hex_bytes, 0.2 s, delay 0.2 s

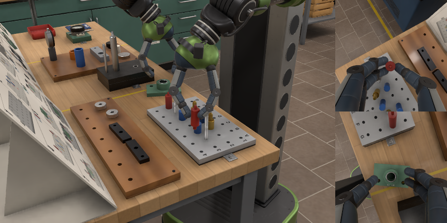R -29 399 972, 8 95 -30, -97 1 -23, 51, tips 0 -35 146, 12 34 146, -12 34 147. L 44 362 658, -6 89 -46, -99 -1 13, 10, tips 0 14 146, 12 -14 147, -12 -11 147. Base. Camera 468, -2 48 88, 100 3 0

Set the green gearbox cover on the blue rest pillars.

8047FD7FF80380E80898480080080080080080080080080079C7C48A8800800800FFF800800800800800800800800800800800800
